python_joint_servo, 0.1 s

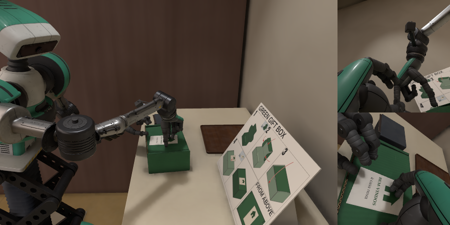R joints 92 22 -83 74 96 -61 -26, 583 32 105, -1 -5 -100, 26 96 -5, 57, tips 15 9 125, 24 84 125, 7 79 125, -10 40 66, -22 39 59. L joints 2 36 -34 121 65 34 -41, 493 71 139, 90 -39 -17, -20 -3 -98, 33, tips 15 -23 124, 24 -71 125, 6 -70 125, -10 -40 66, -22 -39 59. Torso joints 216. Base. Camera 583 -920 626, 0 92 -39, 100 -1 -1
right.servo_j([1.608, 0.382, -1.455, 1.300, 1.677, -1.057, -0.457])
right.gripper.move(0.057)
right.move_thumb(0.015, 0.009, 0.125)
right.move_index(0.024, 0.084, 0.125)
right.move_middle(0.007, 0.079, 0.125)
right.move_ring(-0.010, 0.040, 0.066)
right.move_little(-0.022, 0.039, 0.059)
left.servo_j([0.031, 0.620, -0.601, 2.111, 1.137, 0.597, -0.723])
left.gripper.move(0.033)
left.move_thumb(0.015, -0.023, 0.124)
left.move_index(0.024, -0.071, 0.125)
left.move_middle(0.006, -0.070, 0.125)
left.move_ring(-0.010, -0.040, 0.066)
left.move_little(-0.022, -0.039, 0.059)
torso.move(0.216)
base.move(0.000, 0.000, 0.000)

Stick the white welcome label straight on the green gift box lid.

right.servo_j([1.599, 0.347, -1.460, 1.230, 1.686, -1.083, -0.515])
right.gripper.move(0.063)
right.move_middle(0.005, 0.090, 0.128)
right.move_ring(-0.010, 0.040, 0.067)
right.move_little(-0.021, 0.039, 0.060)
left.servo_j([0.038, 0.618, -0.600, 2.104, 1.139, 0.593, -0.720])
left.move_thumb(0.015, -0.022, 0.124)
left.move_little(-0.022, -0.040, 0.059)
